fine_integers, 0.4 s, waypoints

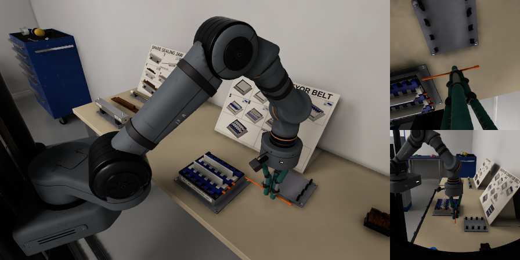R 580 -107 48, 4 0 -100, 80 -60 3, 9. Base. Camera 188 -461 589, 31 78 -55, 93 -38 -1
57983,-10749,4757,28005,13899,561,937,0,0,0

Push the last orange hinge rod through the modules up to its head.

55727,-11307,4643,28085,13927,34,0,-4,8,2
